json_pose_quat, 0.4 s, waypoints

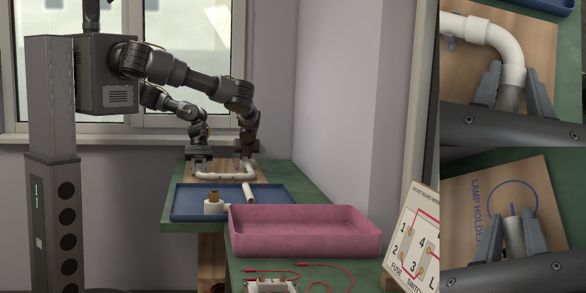R 718 -133 32, 47 54 -70, 75 -66 0, 23. L 366 -224 30, -48 -56 -67, -76 65 0, 29. Base. Camera -790 -1566 437, 68 72 -17, 73 -68 2
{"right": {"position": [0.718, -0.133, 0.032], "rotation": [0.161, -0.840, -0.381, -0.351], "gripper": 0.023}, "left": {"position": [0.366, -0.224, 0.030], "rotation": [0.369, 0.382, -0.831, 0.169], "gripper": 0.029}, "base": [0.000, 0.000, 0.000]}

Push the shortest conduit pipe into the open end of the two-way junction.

{"right": {"position": [0.707, -0.146, 0.027], "rotation": [0.157, -0.843, -0.383, -0.343], "gripper": 0.000}, "left": {"position": [0.377, -0.217, 0.024], "rotation": [0.365, 0.398, -0.823, 0.176], "gripper": 0.000}}
